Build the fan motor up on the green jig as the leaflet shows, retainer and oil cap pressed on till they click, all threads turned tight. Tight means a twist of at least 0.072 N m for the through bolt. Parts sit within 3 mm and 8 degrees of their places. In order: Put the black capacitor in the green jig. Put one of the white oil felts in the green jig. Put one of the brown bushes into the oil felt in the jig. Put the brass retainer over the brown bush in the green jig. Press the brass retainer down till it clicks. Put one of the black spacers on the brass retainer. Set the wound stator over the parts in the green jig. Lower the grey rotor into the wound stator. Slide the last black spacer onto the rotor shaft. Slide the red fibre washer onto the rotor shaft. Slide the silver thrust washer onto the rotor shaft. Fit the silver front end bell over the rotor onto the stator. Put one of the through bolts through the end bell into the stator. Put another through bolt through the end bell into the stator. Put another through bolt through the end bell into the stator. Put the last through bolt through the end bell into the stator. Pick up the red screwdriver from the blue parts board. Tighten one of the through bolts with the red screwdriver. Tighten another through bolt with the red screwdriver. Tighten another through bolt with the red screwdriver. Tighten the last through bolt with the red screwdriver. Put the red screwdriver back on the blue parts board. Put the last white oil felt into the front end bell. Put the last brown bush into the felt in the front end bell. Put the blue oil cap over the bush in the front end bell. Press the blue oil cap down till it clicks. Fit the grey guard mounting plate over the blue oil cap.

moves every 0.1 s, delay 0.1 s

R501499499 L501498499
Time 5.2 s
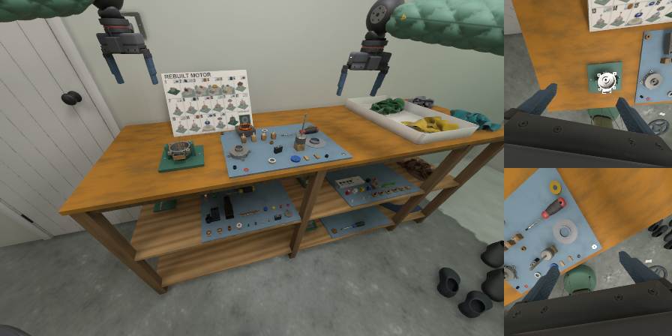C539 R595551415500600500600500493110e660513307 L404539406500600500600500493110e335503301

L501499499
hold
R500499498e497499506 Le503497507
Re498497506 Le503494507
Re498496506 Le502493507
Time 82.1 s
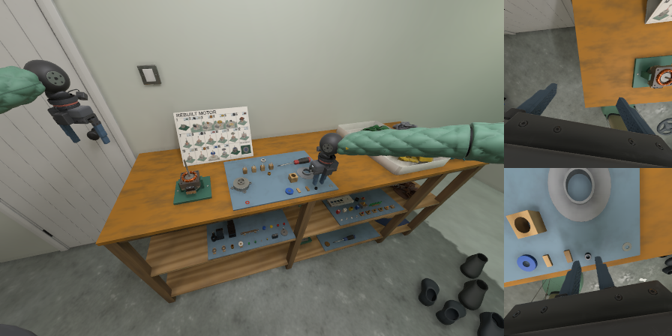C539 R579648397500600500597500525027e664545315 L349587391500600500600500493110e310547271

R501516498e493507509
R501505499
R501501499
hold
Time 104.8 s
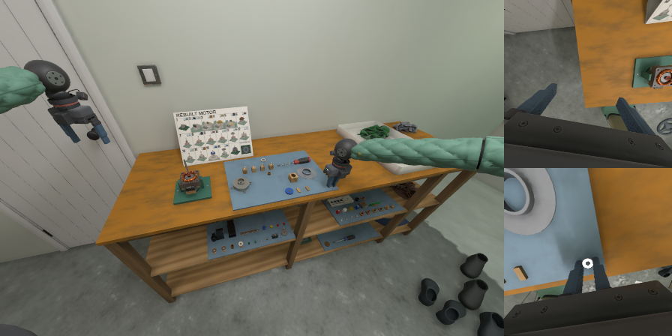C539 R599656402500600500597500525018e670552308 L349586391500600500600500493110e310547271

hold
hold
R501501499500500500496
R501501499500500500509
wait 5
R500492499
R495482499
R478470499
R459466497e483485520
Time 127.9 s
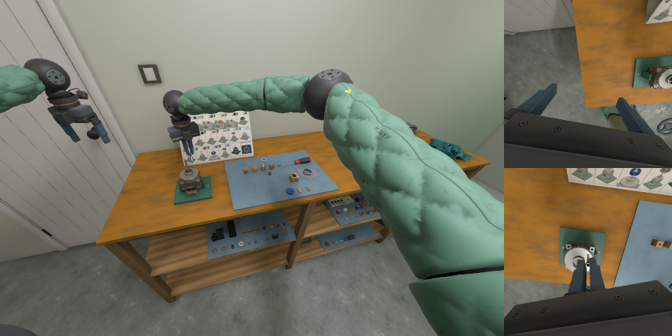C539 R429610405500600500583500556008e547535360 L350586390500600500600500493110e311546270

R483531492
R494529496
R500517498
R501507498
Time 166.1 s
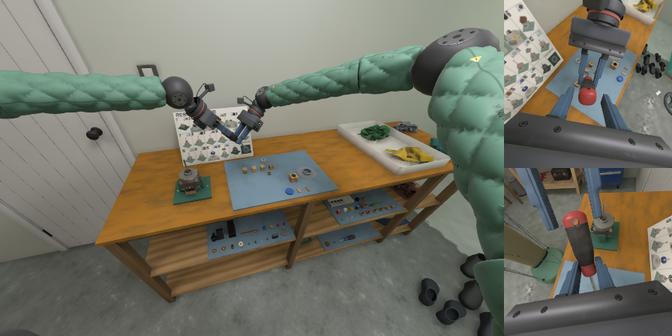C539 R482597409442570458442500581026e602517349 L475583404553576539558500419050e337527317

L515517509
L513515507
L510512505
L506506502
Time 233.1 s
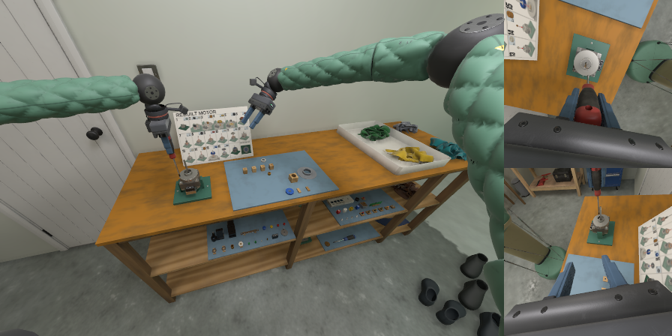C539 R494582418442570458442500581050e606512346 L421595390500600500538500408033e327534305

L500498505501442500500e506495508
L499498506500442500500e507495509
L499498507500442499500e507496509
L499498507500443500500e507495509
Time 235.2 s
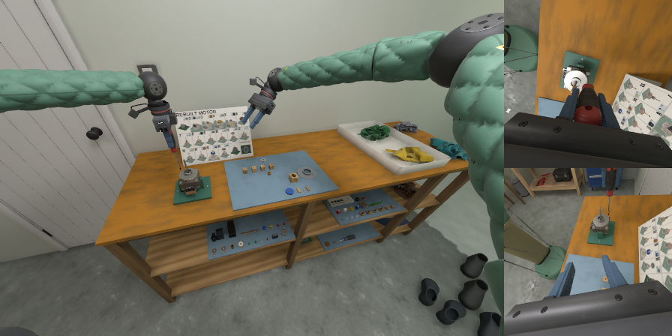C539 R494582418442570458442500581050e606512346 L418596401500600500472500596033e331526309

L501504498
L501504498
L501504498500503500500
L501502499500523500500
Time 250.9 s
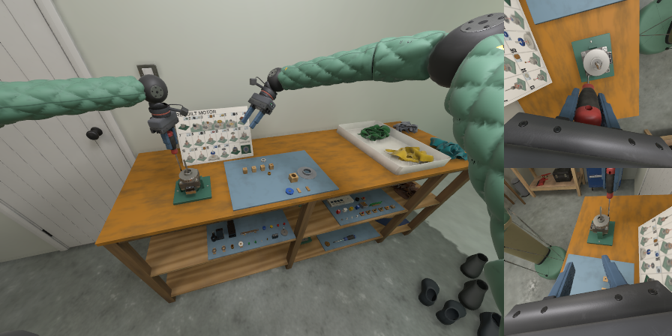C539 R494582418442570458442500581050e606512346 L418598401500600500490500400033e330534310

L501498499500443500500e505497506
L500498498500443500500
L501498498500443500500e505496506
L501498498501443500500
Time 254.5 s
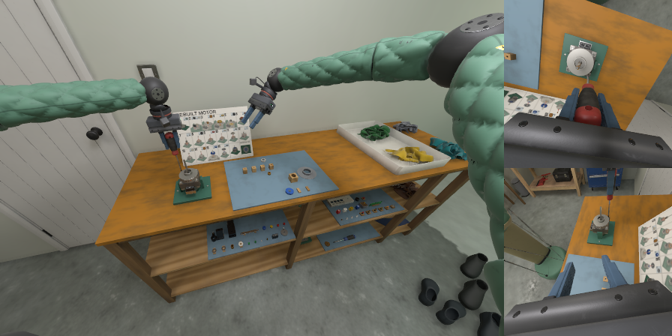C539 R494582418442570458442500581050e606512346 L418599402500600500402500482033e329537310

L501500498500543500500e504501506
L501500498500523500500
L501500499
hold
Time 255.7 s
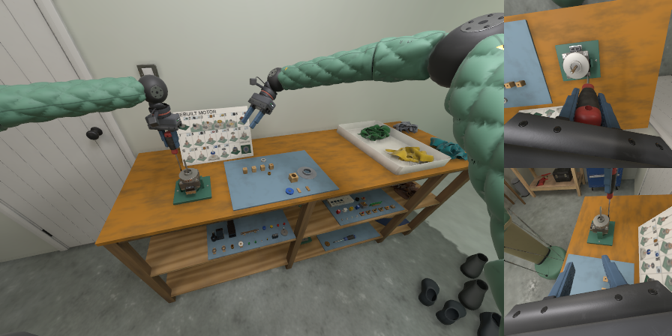C539 R494582418442570458442500581050e606512346 L418598401500600500400500499033e329537310

L501498499500442500500
L501497499500444500500e506495507
L501498499500443500500
L501498499500442500500e506495507
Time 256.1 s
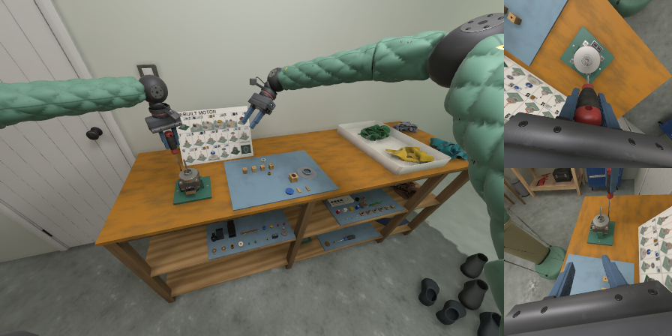C539 R494582418442570458442500581050e606512346 L418598402500600500432500427033e330535310

L500499498500443500500
L500497498500443500500e505496506
L501497498500443500500
L501498499500443500500e506495507
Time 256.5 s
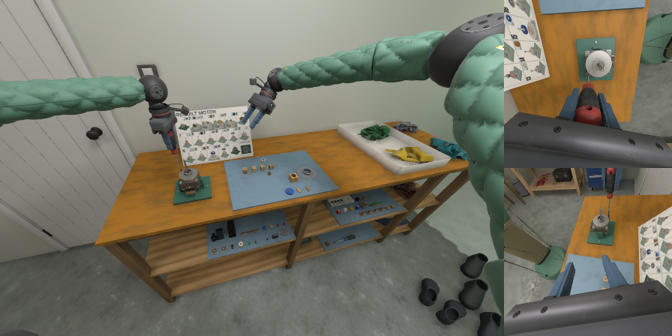C539 R494582418442570458442500581050e606512346 L418598401500600500507500400033e330533310

L501499499500443500500
L501498499500442500500e505496506
L501497498500443500500
L501497498500444500500e505496506
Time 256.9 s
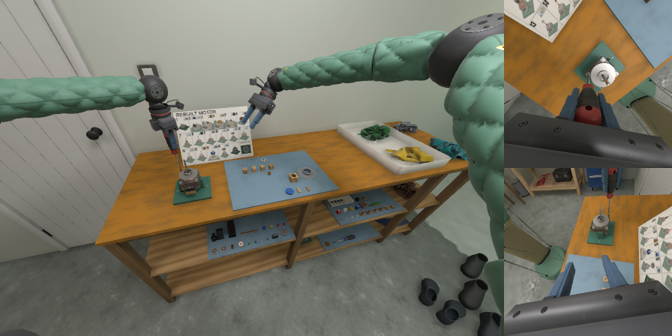C539 R494582418442570458442500581050e606512346 L418598402500600500578500438033e330531310

L501498498500444500500
L501498498500444500500e505496506
L501498498500443500500
L501498499501442500500e506494506
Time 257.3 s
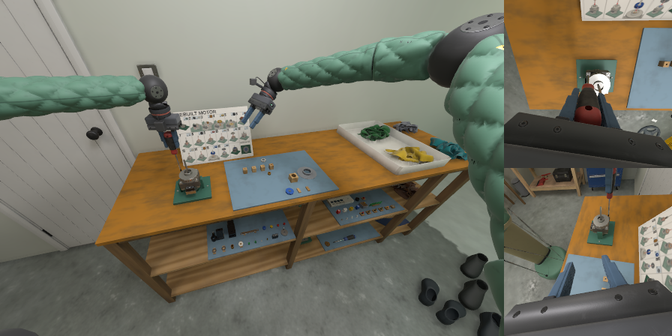C539 R494582418442570458442500581050e606512346 L418598401500600500599500513033e331530309

L501498499501443500500
L502497498500444500500e506495507
L502500498500456499500
L501504499500476500500
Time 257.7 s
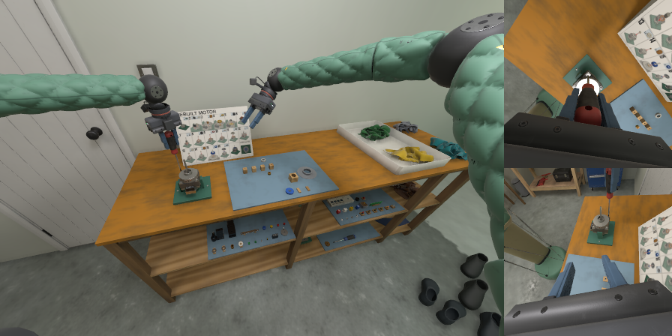C539 R494582418442570458442500581050e606512346 L418598401500600500559500581033e331528309

L500505499500505500500
L501502499500533500500e505502508
L501500499500550500500
L501500499501557501500e504505508
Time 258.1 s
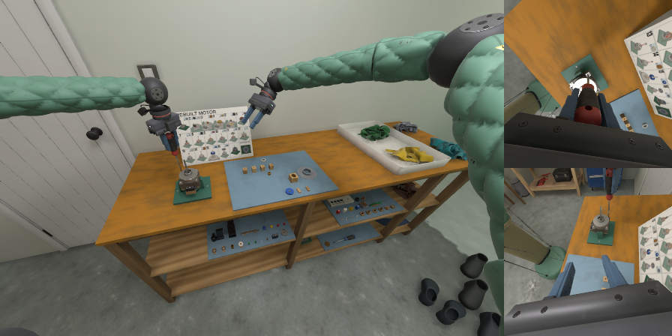C539 R494582418442570458442500581050e606512346 L418600401500600500558500582033e331528309

L500500499500558500500
L501500499500559500500e503506507
L501500499500557500500
L501500499501557501500e504506508
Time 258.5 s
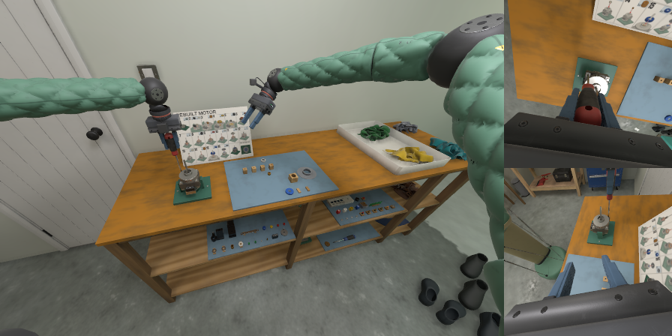C539 R494582418442570458442500581050e606512346 L417600402500600500599500514033e330530310

L501500499500559500500
L501500499500558500500e504503507
L501500499500558500500
L501500499501558500500
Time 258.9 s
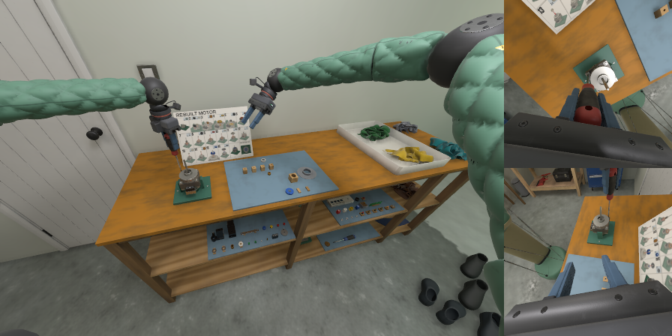C539 R494582418442570458442500581050e606512346 L418600402500600500578500438033e330532310

L501500498501559500500e503507507
L501500499500558500500
L501500499500558501500e504502507
L501500498500557500500
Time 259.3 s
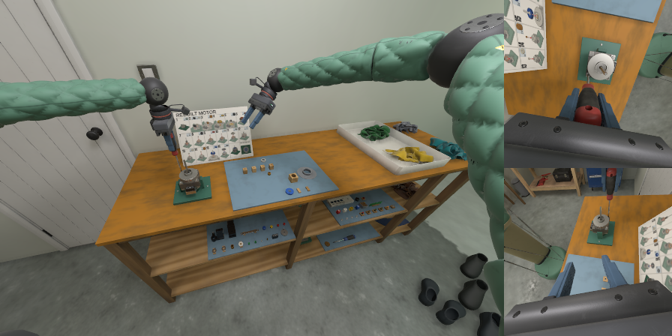C539 R494582418442570458442500581050e606512346 L418600402500600500507500400033e330534310

L501500498500556500500e504505507
L501500498500557500500
L501500498500558500500e504504507
L501500498500557500500
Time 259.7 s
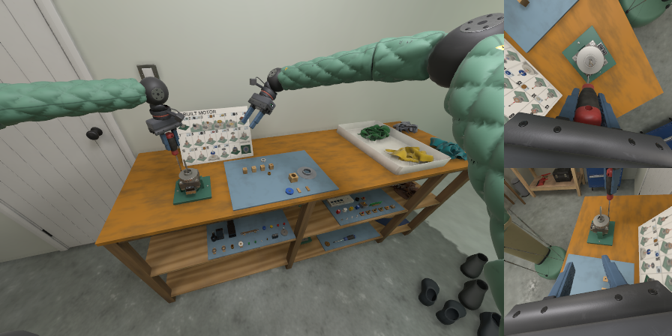C539 R494582418442570458442500581050e606512346 L418599402500600500433500426033e330535310

L501500498500558501500e504503507
L501500498500557501500
L501500498500557500500e503504506
L500500498500547500500
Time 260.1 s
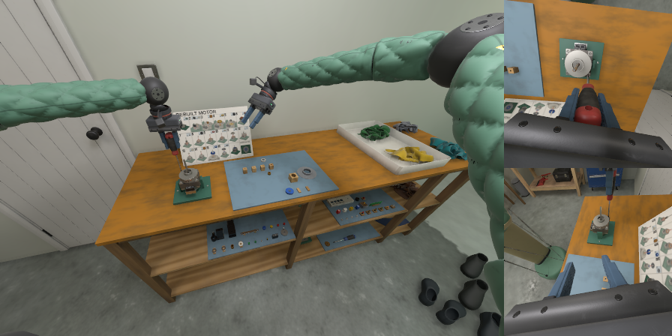C539 R494582418442570458442500581050e606512346 L418599402500600500400500499033e329536310

L500500498500526500500
hold
L501500499500501501500
hold
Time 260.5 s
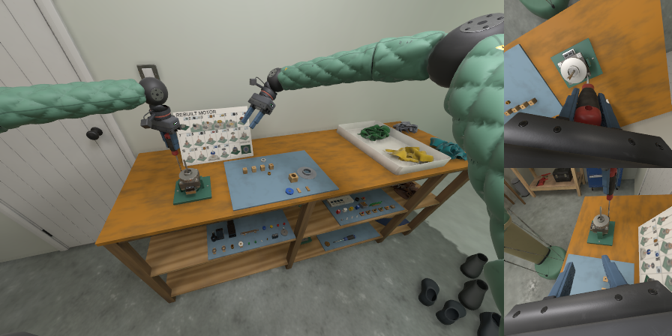C539 R494582418442570458442500581050e606512346 L418600401501600500408500540033e329538310

L501499499
L501495499
L501493499500490500500
L501493499500470500500e505498507
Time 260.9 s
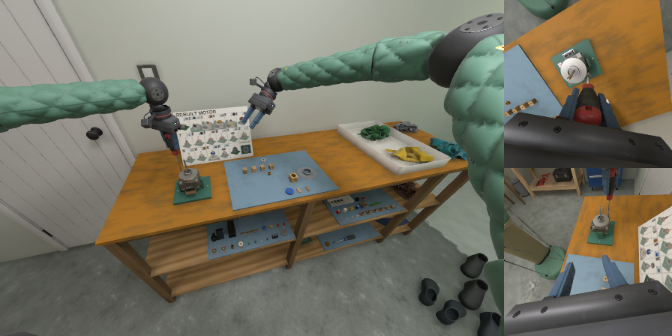C539 R494582418442570458442500581050e606512346 L418599401500600500409500541033e329537310

L501496498500453500500e505496506
L502497498500446500500e505495506
L501498499500444500500
L501498499500444500500e505498507
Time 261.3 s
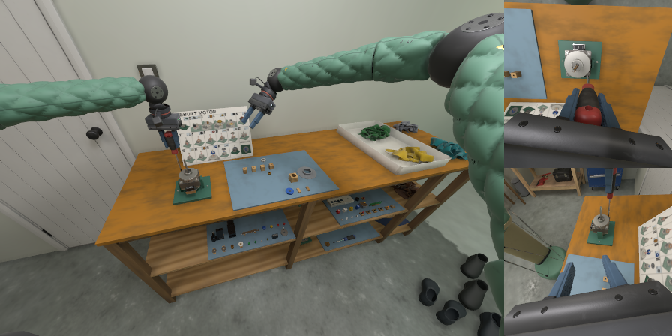C539 R494582418442570458442500581050e606512346 L418598401500600500401500485033e330536310

L501499499500446500500
L501497499500445500500e506496507
L500498499500445500500
L500498499500445500500e505496506
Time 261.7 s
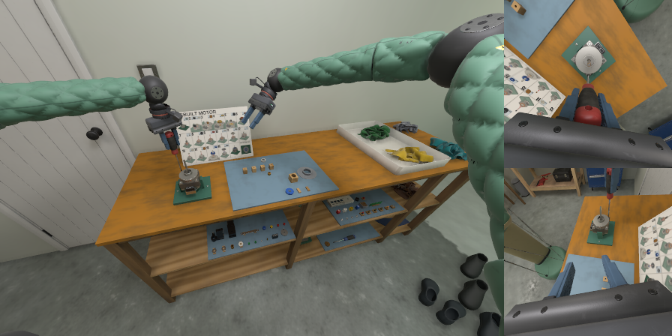C539 R494582418442570458442500581050e606512346 L418598402500600500441500419033e330535310

L501498498500445500500
L501497498500444500500e506495507
L501498498500444500500
L501498499500445500500e506496507
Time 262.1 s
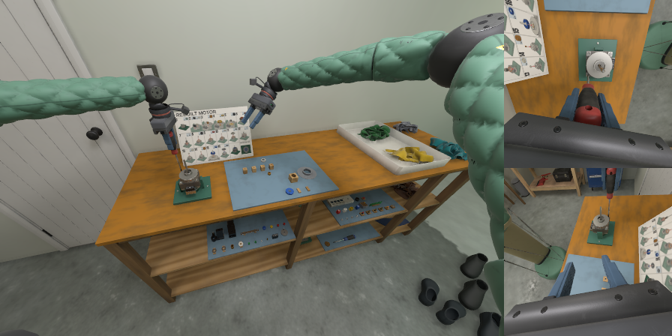C539 R494582418442570458442500581050e606512346 L418598401500600500514500401033e330533310

L501498499500446500500
L501497499500444500500e506495507
L501500498500455500500
L501503498500476500500
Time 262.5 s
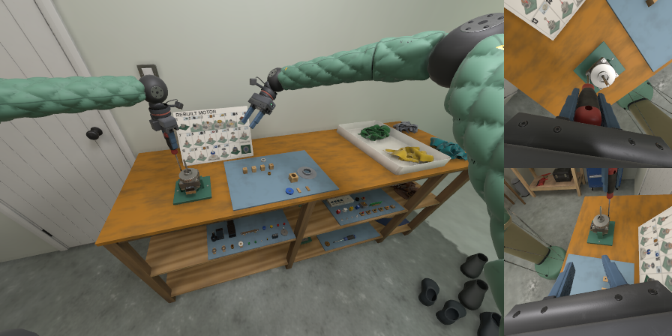C539 R494582418442570458442500581050e606512345 L418598402500600500581500441033e330531309

L501505498500502500500
L501502499500529500500e504503507
L501501499500546500500
L501501499500553500500e504506508
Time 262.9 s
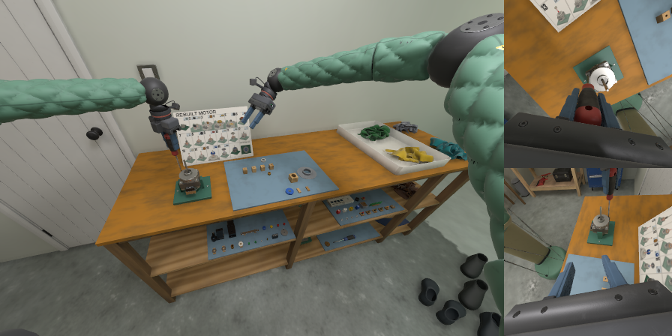C539 R494582418442570458442500581050e606512346 L418600402500600500583500444033e330532310

L501501499500555500500
L501501499500555500500e504506508
L501501499500555500500
L501501499500554500500e504504507
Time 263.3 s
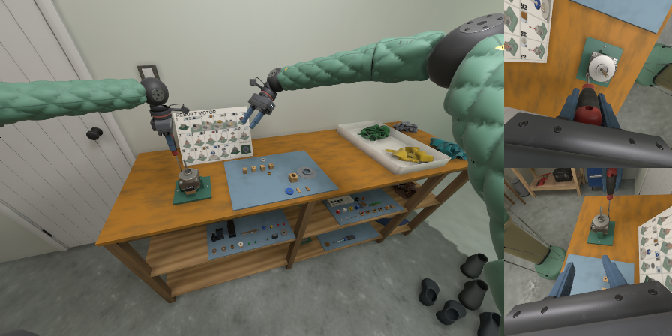C539 R494582418442570458442500581050e606512346 L418600402500600500522500402033e330534310

L501501498500555500500
L501501498500556500500e504504507
L501501498500546500500
L501501499500526500500
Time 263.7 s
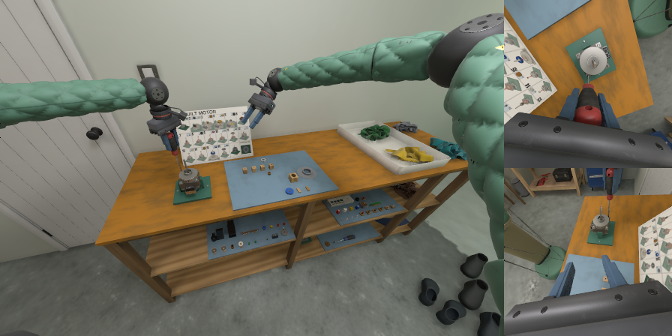C539 R494582418442570458442500581050e606512346 L418600402500600500449500414033e330535310

hold
hold
hold
L501494498
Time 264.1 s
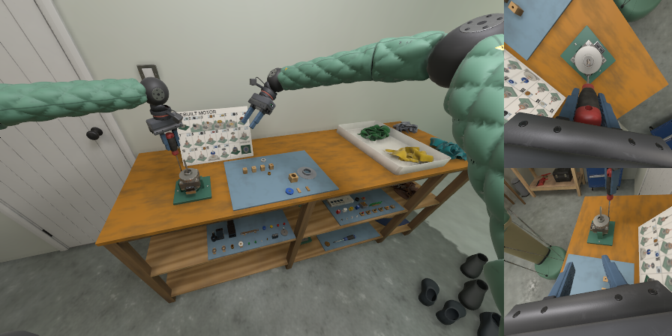C539 R494582418442570458442500581050e606512346 L418600402500600500432500427033e330535311

L501487498501500500500
L502483499500490500500
L505481499500477500500e507492508
L507491499500462500500e509491510
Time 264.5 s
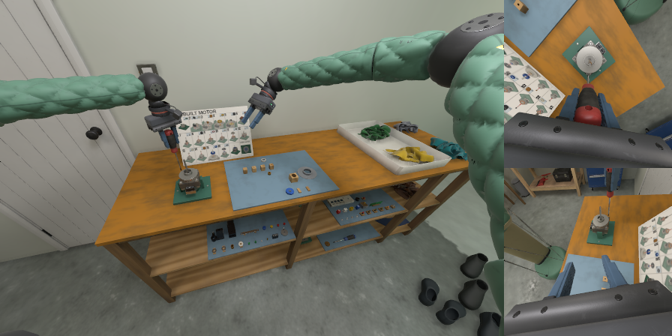C539 R494582418442570458442500581050e607512345 L418596401500600500439500421033e330534309

L508496500500451500500e510494512
L508499501500447500500e510495512
L509499501500444500500e510494512
L508498501500445500500e510495512
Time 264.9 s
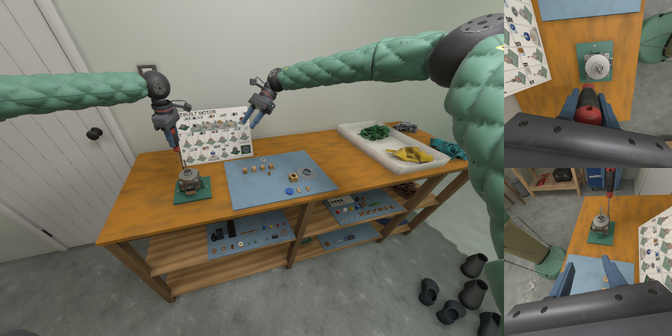C539 R494582418442570458442500581050e606512346 L421595402500600500503500400033e332531312

L508498500500444500500e510496512
L509498500500443500500e510494511
L509497500500444500500e511493512
L509497501500445500500e511493512
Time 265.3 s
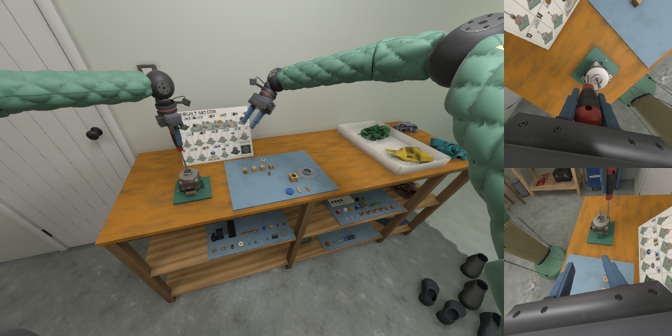C539 R494582418442570458442500581050e606512345 L424595403500600500574500433033e334528313

L508498501500445500500e510494511
L508498500500443500500e511494511
L509498500500443500500e511494511
L509498500501443500500e511493511
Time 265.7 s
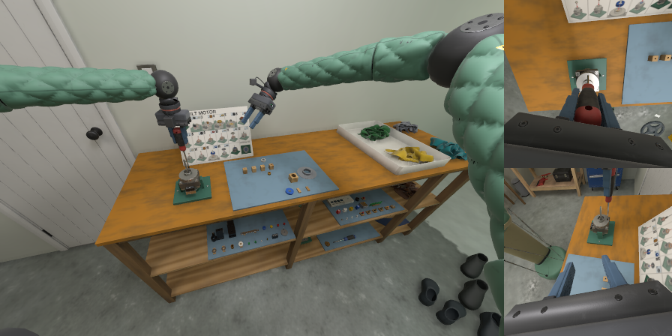C539 R494582418442570458442500581050e606512345 L427595404500600500600500506033e336525315

L509498501501445500500e511492511
L508498500500444500500e512492511
L509498500500444499500e512493511
L509498500500444500500e512493511
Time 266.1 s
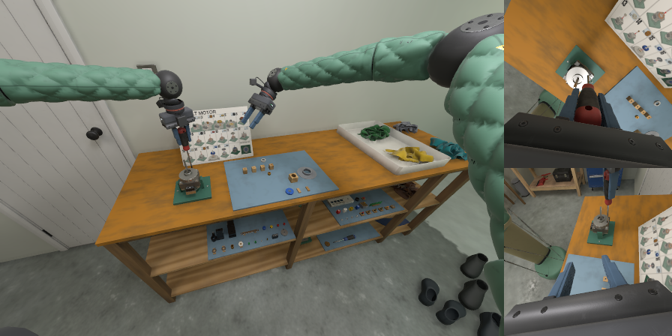C539 R494582418442570458442500581050e606512346 L430595404500600500566500575033e339521317

L508498501500444500500e512492511
L508498500500448500500e513492511
L507499500501460500500e511494510
L505500499501474500500
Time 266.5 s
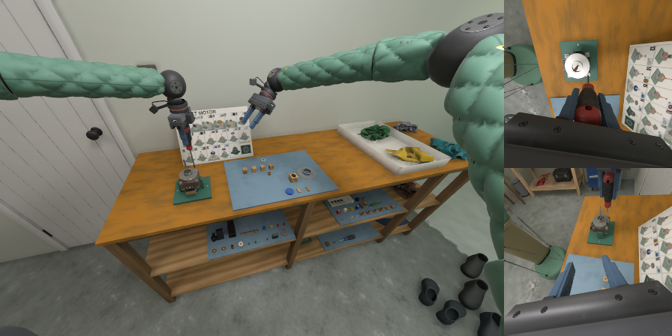C539 R494582418442570458442500581050e606512345 L433595405500600500496500600033e342517319

L502499499500488500500
hold
L501498499500500500500
hold
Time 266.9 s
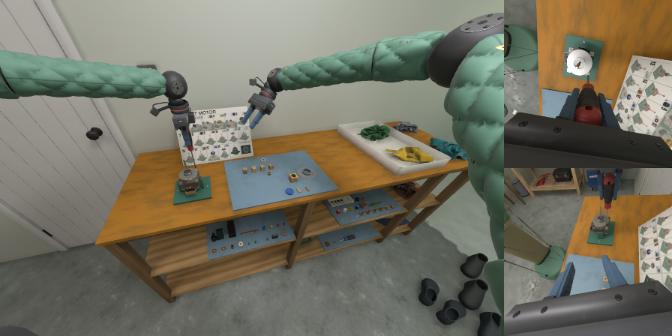C539 R494582418442570458442500581050e606512345 L434596405500600500480500598033e343516319

L501498498
L501500498
L501503498
L501505499
L501505499
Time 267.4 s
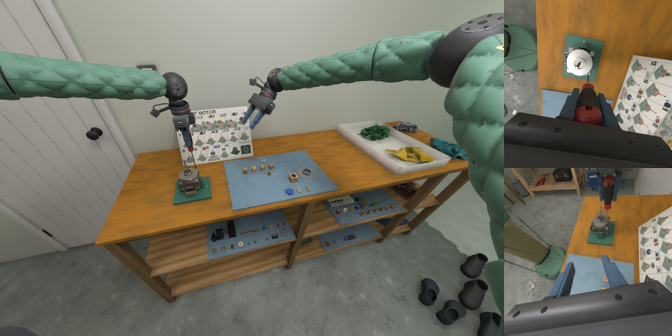C539 R494582418442570458442500581050e606512346 L434597405500600500480500598033e343516319

L501504499
L501503498500506500500
L501501499500527500500e504507508
L500500499500547500500
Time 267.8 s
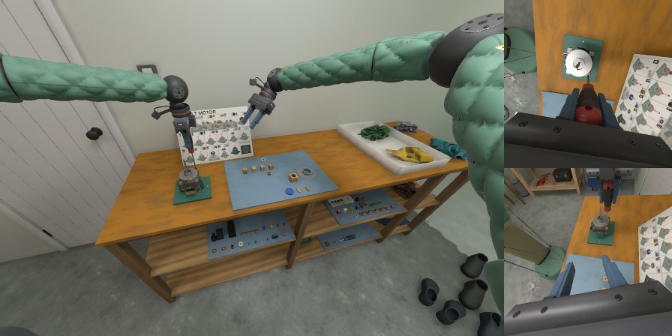C539 R494582418442570458442500581050e606512345 L434599405500600500487500599033e343518320

L500500499500556500500e502510507
L500500499500558500500
L501500499500560501500e502512508
L501500499500558501500e502512508
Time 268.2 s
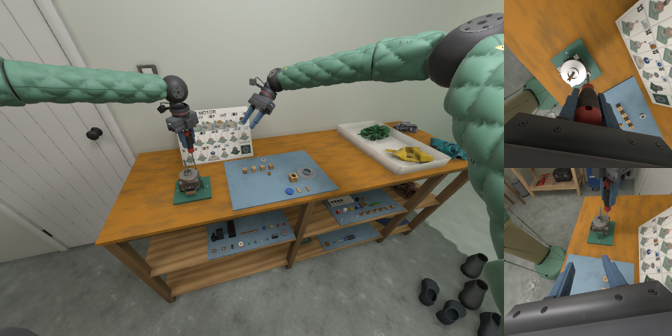C539 R494582418442570458442500581050e606512346 L434599406500600500562500579033e342521320

L501500499500558500500e504508508
L501500499500559500500
L501500499500559500500e503511508
L501500499500559500500
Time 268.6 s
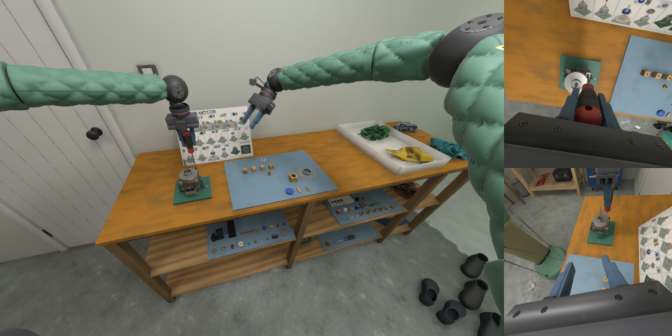C539 R494582418442570458442500581050e606512346 L434599406500600500600500508033e341524321

L501500499500559500500e503509507
L501500499501559500500
L501500498501558500500e503509507
L501500499500559500500
